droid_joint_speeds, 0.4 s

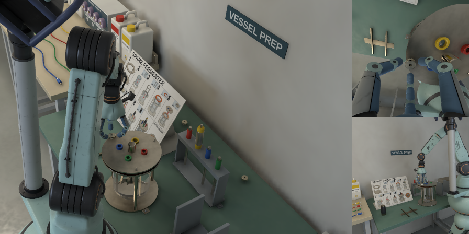R joints -51 11 125 -5 41 162, 237 292 1028, 0 0 -100, -30 -95 0, 38, tips 0 -27 147, 24 14 147, -24 13 146. Torso joints 314. Base. Camera -243 -689 2036, 47 61 -65, 83 -55 8

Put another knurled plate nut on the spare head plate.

[0.37, -0.47, 0.21, -0.04, -0.09, -0.87, 0.73, 0.000, 0.000, 0.000, 0.000, 0.000, 0.000, 0.000, 0.000, 0.000, 0.000, 0.000, 0.000, 0.000]
